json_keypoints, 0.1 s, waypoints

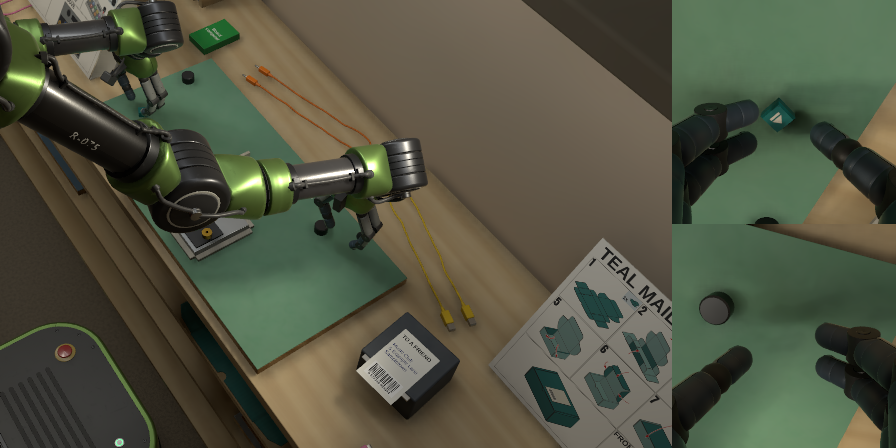R 587 -274 92, 0 0 -100, 32 -95 0, 40, tips 0 -29 146, 12 28 147, -12 28 147. L 455 211 55, 0 1 -100, -30 96 1, 33, tips 0 26 146, 12 -24 146, -12 -24 147. Base. Camera -6 -851 1215, 42 42 -80, 80 -60 10
{"right": {"points": [587.1, -274.2, 212.0, 577.4, -246.0, 91.9, 596.7, -302.6, 92.0], "thumb": [0.0, -29.2, 146.0], "index": [11.5, 27.9, 146.8], "middle": [-11.5, 27.5, 146.9]}, "left": {"points": [455.4, 210.4, 174.8, 447.4, 236.3, 55.0, 463.0, 185.9, 54.7], "thumb": [0.0, 25.6, 145.6], "index": [11.5, -24.0, 146.4], "middle": [-11.5, -24.4, 146.9]}, "base": [0.0, 0.0, 0.000]}

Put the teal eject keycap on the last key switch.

{"right": {"points": [587.6, -273.6, 212.0, 577.6, -245.1, 92.0, 596.5, -302.1, 92.0], "thumb": [0.0, -29.9, 145.5], "index": [11.5, 27.3, 146.7], "middle": [-11.5, 27.6, 146.8]}, "left": {"points": [455.7, 209.5, 172.0, 448.1, 234.4, 52.1, 462.9, 186.1, 51.8], "thumb": [0.0, 23.2, 145.6], "index": [11.5, -22.1, 146.3], "middle": [-11.5, -21.5, 146.9]}, "base": [0.2, 0.3, 0.000]}
